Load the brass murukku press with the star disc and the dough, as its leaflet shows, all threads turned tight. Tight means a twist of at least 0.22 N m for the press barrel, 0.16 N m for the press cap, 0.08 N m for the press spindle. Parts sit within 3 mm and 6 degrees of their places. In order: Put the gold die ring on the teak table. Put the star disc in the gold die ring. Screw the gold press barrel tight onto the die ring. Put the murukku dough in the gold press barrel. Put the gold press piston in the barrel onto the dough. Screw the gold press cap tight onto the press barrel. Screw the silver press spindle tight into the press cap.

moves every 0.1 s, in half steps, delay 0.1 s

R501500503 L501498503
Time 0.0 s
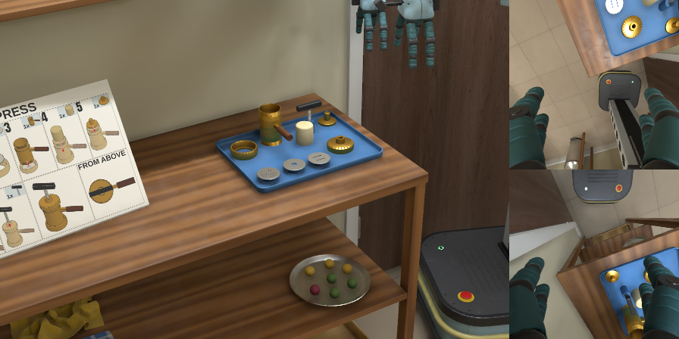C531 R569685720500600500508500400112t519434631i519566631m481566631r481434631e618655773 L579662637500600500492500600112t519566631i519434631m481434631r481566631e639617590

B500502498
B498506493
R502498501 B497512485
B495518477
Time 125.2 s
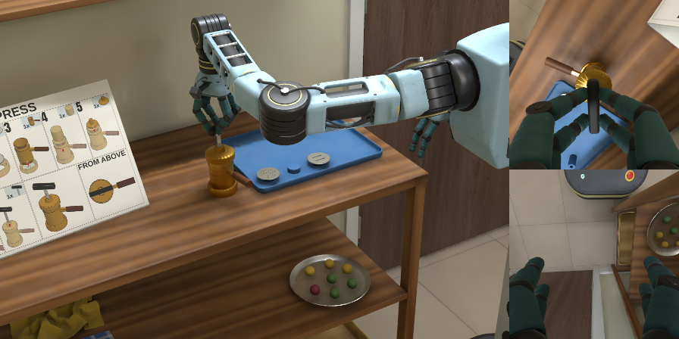C531 R609744678500600500408500461112t519434631i519566631m481566631r481434631e675715649 L470694624499600501412499548007t519511630i519487631m481488631r481512631e506656558

L504504498500594500500
L501504498500618500500
L501504498499630502500
L503504500499634502500
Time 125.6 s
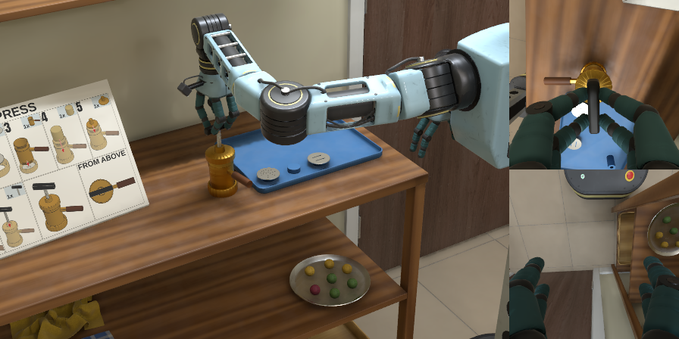C531 R609744678500600500408500461112t519434631i519566631m481566631r481434631e675715649 L470694624500600501445499584007t519511630i519487631m481489631r481512631e506656558

L504504498499632502500
L503504497499614502500
L503504497499590502500
L503502497499558502500
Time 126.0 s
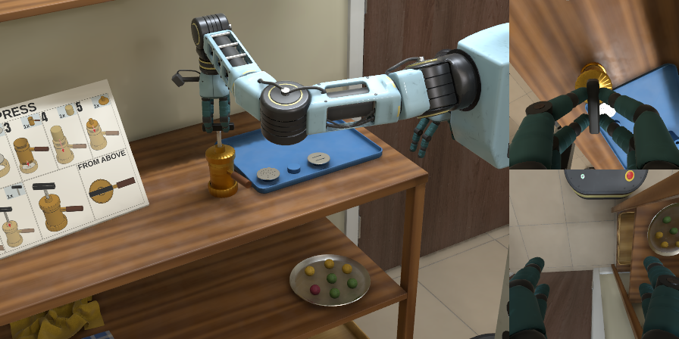C531 R609744678500600500408500461112t519434631i519566631m481566631r481434631e675715649 L470695624500600501510499599007t519511630i519487631m481489631r481512631e506656558

hold
hold
hold
hold
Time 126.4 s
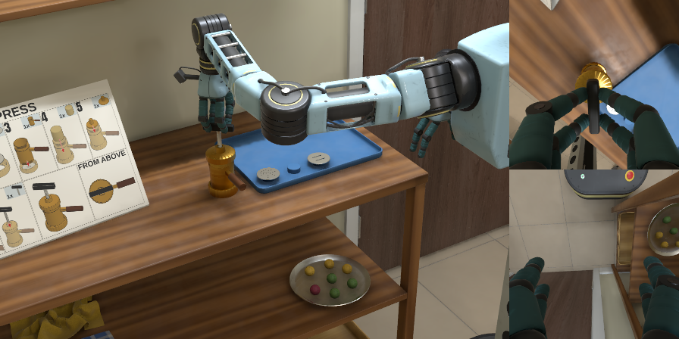C531 R609744678500600500408500461112t519434631i519566631m481566631r481434631e675715649 L470695624500600500528500596007t519510630i519487631m481489631r481512631e506656558

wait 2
Lt500482490i500529483m500528483r500471483
L501500498t500493498i500511496m500510496r500489496
L501498498t500501500i500499500m500499500r500501500
L501494498t500503500i500497500m500497500r500503500
L501490498t500500499i500500499m500500499r500500499
L501468498t500501500i500499500m500499500r500501500
L501442498t500509500i500492500m500492500r500508500
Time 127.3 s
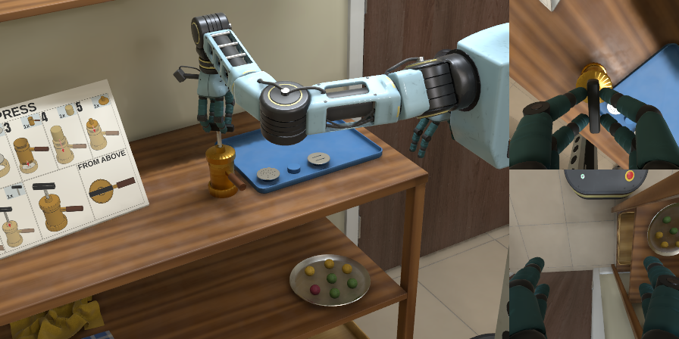C531 R609744678500600500408500461112t519434631i519566631m481566631r481434631e675715649 L470694624499600500529500596012t519513631i519485631m481486631r481515631e506656558

L489420491t500525500i500477500m500477500r500523499
L470408483t500529500i500473500m500471500r500528499e492490535
Re497498500 L445416469t500521500m500478500r500521500e495476537
Re497498500 L427428463e495462537
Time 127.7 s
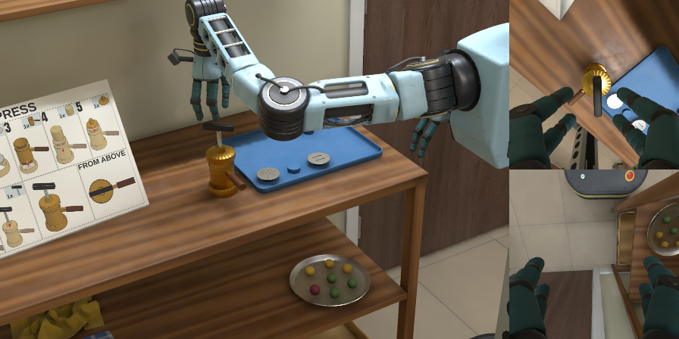C531 R609744678500600500408500461112t519434631i519566631m481566631r481434631e675715649 L467682622499600501529499596057t519538631i519464632m481465631r481536631e505656561

L428444461i500496500e497460534
L442458467e499464526
L464474478
hold
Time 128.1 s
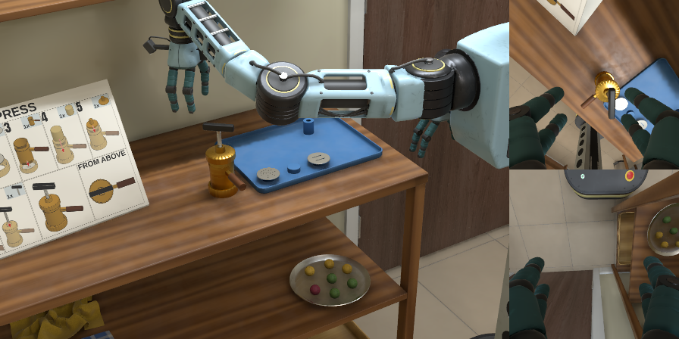C531 R609744678500600500408500461112t519434631i519566631m481566631r481434631e675715649 L456673617500600501529499596070t519543631i519457631m481458631r481543631e505650566

hold
L500496497
hold
hold
hold
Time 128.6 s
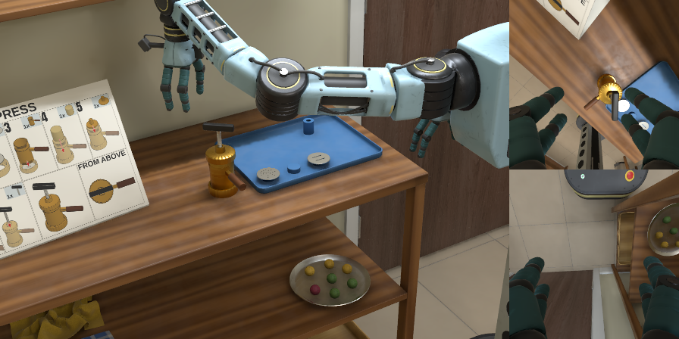C531 R609744678500600500408500461112t519434631i519566631m481566631r481434631e675715649 L454672616499600501529500596070t519543631i519457631m481458631r481543631e505649567

hold
L503500500
hold
hold
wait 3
